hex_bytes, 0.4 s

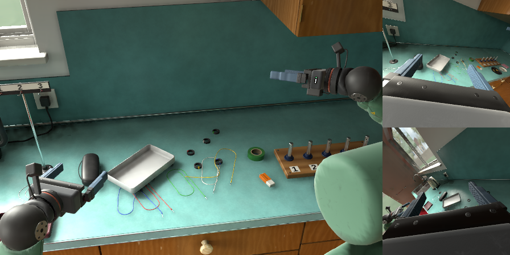R 244 481 968, -85 11 52, 53 35 78, 105. L -275 606 709, 28 16 95, 96 -1 -28, 110. Camera 889, -1 56 83, 100 2 0

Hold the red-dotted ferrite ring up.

9036AA9A07B948D83619A83E7AA8FB6448FD4FA174
